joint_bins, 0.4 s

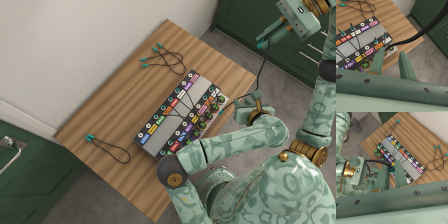R joints 149 37 -75 55 -97 135 -75, 478 -206 537, 19 67 -71, 96 -28 0, 12. L joints 134 -2 -71 104 -133 106 45, 396 -151 321, 58 -40 -71, -56 -83 1, 30. Torso joints 223. Base. Camera 364 261 1030, 22 -24 -95, -63 -78 5

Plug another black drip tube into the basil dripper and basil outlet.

126 129 129 130 128 127 129 1 100 122 102 154 91 124 163 70 129 128 128 128
